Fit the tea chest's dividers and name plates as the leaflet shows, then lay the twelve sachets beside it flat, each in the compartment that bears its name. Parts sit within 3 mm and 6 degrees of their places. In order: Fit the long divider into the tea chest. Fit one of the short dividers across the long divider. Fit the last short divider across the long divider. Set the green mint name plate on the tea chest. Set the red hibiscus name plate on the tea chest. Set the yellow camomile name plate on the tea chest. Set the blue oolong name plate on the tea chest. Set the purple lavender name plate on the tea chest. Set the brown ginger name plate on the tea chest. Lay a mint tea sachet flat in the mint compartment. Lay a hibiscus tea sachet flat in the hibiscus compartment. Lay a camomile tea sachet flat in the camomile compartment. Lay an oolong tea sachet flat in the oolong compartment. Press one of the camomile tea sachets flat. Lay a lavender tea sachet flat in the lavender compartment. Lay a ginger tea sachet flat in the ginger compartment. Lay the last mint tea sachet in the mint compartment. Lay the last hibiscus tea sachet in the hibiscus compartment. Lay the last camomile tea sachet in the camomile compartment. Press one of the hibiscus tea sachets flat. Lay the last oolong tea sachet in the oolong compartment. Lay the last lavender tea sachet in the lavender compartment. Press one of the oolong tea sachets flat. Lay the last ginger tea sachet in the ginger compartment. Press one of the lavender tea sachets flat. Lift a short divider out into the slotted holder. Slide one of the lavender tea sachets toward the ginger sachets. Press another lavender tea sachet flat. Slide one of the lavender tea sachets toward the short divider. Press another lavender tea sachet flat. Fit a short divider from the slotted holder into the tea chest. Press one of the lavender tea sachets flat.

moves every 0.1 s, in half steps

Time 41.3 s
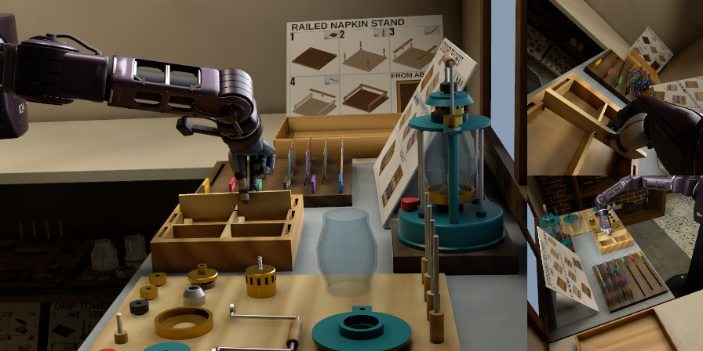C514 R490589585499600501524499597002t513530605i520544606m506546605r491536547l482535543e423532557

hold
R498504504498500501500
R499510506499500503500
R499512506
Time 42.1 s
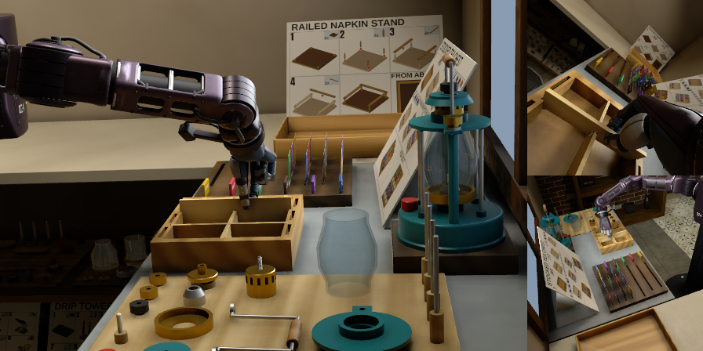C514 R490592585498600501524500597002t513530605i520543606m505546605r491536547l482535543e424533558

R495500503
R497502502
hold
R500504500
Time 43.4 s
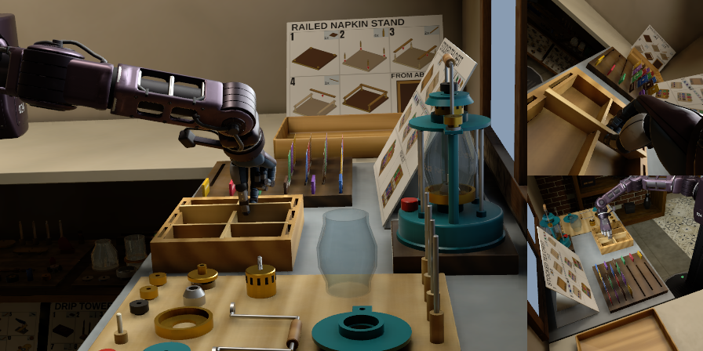C514 R490594585498600501523499597002t513530605i520544606m506546605r491536547l482535543e425534558

R498518501504498500500t500499500i500501500m500501500
R498510501t500497500i500505501m500503500
R498504501t500495500i500506500m500505500
R498498501t500492500i500512500m500508500r500499503l500500502
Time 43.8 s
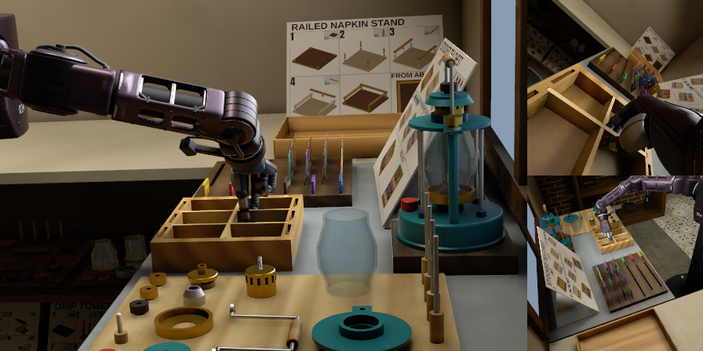C514 R490597585498600503523497597010t513526605i520548606m506549605r491536547l482535543e425536558

Rt500496500l500499503
R498494501i500505499r500498506l500500504
R498488501t500501499r500500504l500499503
R497474502r500500503l500500502e497484495
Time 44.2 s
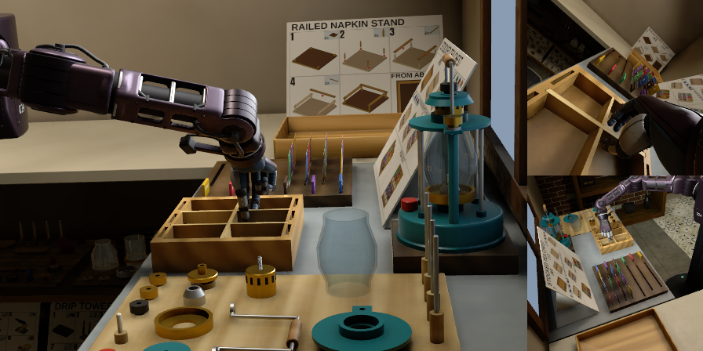C514 R490596585498600503523497597019t513523605i520555605m506555605r492535552l482534547e425536558

R499458506500502500500t500501500r500500502e493476497
R500444519500514500500l500500501
R500442533498526501500r500500502
R501454547497534499500l500500501
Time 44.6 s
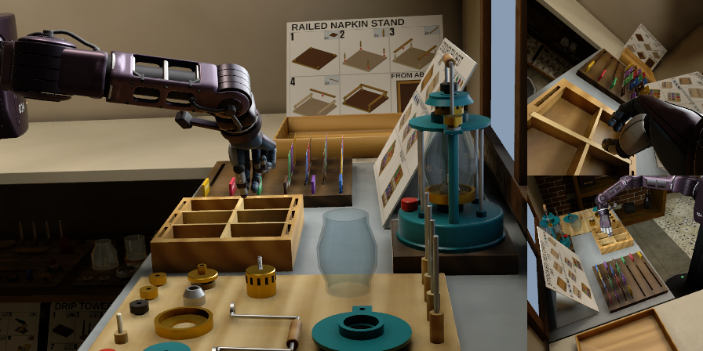C514 R490586589498600503533498594019t513524605i520555605m506555605r492534554l481534548e423531556

R502470551497540499500r500500501
R502482556500542500500r500499501l501500501
R502488556500544500500
R504494557500544500500e499474503
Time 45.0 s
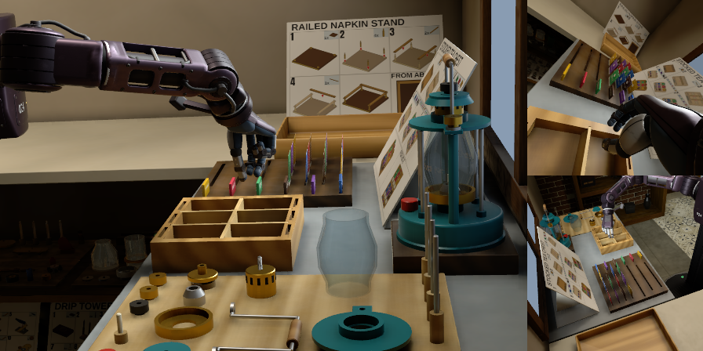C514 R491583599499600502557499582019t513524605i520555605m506555605r492534556l482534549e420527554

R504496557500544500500l500499501e504474507
R502498556500542500500e508480509
R502500556500542500500e511490510
R505500556500542500500e520492516
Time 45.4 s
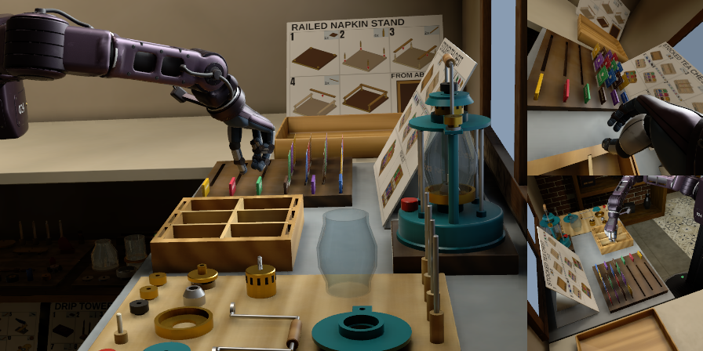C514 R492583609499600502577499563019t513524605i520555605m506555605r492533556l482533550e421523556

R505502556500544500500e525492520
R505502556500544500500
R502504556500544500500
R504504554500544500500
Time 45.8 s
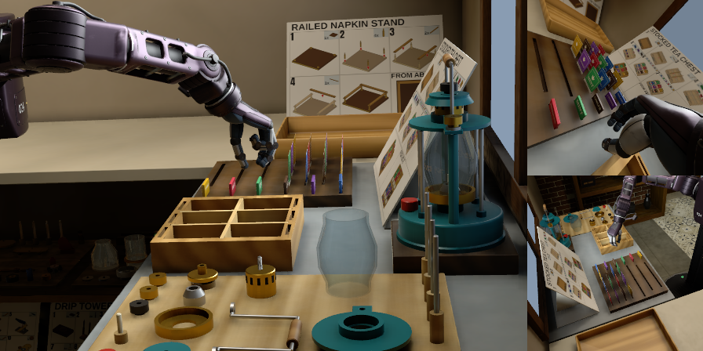C514 R493584619500600501592500540019t513524605i520555605m506555605r492533556l482533550e427521561

R504506554498544501500
R504508554497544499500
R502510556499544498500
R504514557500544500500
